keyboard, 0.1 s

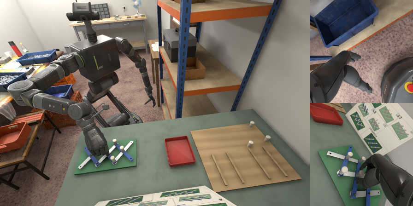R -269 584 358, 2 100 -3, 59 -3 -81, 14, tips 15 26 124, 15 68 125, 6 43 70, -10 41 64, -22 40 58. L -138 1125 1295, -51 84 -20, -84 -54 -12, 96, tips 15 12 123, 21 -106 124, 4 -106 125, -13 -107 122, -28 -104 102. Base. Camera 1472, -4 65 76, 100 6 0

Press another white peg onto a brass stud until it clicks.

R> r2 x1
